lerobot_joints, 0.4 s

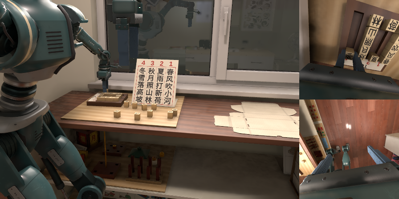R joints -26 134 39 108 -52 82 -140, 401 -262 391, 0 0 -100, 0 -100 0, 110. L joints 73 120 -119 87 -76 48 -41, 76 666 60, 0 0 -100, -1 -100 0, 23. Torso joints 380. Base. Camera 523 -895 478, -11 95 -28, 99 12 0
{"right_j1.pos": -26.3, "right_j2.pos": 133.9, "right_j3.pos": 39.0, "right_j4.pos": 108.5, "right_j5.pos": -52.1, "right_j6.pos": 82.0, "right_j7.pos": -139.6, "right_grip.pos": 100, "left_j1.pos": 73.2, "left_j2.pos": 119.8, "left_j3.pos": -118.7, "left_j4.pos": 87.3, "left_j5.pos": -75.8, "left_j6.pos": 47.7, "left_j7.pos": -40.8, "left_grip.pos": 21, "t1.pos": 380.2, "forward.pos": 0.0, "left.pos": 0.0, "turn_left.pos": 0.0}

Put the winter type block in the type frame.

{"right_j1.pos": -26.3, "right_j2.pos": 133.8, "right_j3.pos": 39.0, "right_j4.pos": 108.5, "right_j5.pos": -52.1, "right_j6.pos": 82.0, "right_j7.pos": -139.5, "right_grip.pos": 100, "left_j1.pos": 74.1, "left_j2.pos": 118.3, "left_j3.pos": -121.6, "left_j4.pos": 85.9, "left_j5.pos": -75.0, "left_j6.pos": 45.6, "left_j7.pos": -41.4, "left_grip.pos": 0, "t1.pos": 380.2, "forward.pos": 0.0, "left.pos": 0.0, "turn_left.pos": 0.0}
